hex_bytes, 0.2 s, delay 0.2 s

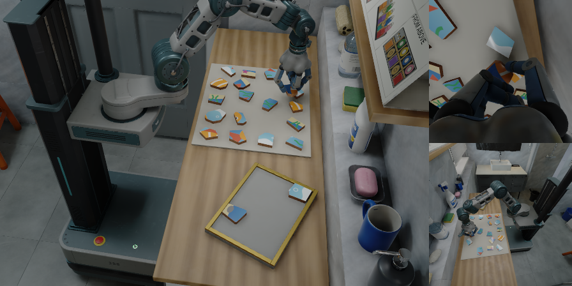R 294 976 1270, 1 100 1, 21 0 -98, 0, tips 0 22 127, 27 0 159, 0 -18 95, -26 0 159. Base. Camera 1047, 1 71 71, 100 -2 0

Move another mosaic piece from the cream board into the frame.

6D0AAE80880A7F5920FFF800800800800800800800800800800800800800800800
